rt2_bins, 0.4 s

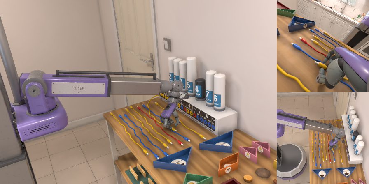R 663 -244 9, 11 -26 -96, -98 -17 -7, 6, tips 18 30 104, 18 66 105, 6 36 87, -9 31 78, -18 32 70. Base. Camera -2 -1341 767, 37 85 -38, 89 -44 -11

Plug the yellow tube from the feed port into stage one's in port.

0 138 130 123 128 125 128 237 128 128 128 128 128 128 128 128 128 128 128 128 128 128 128 128 128 128
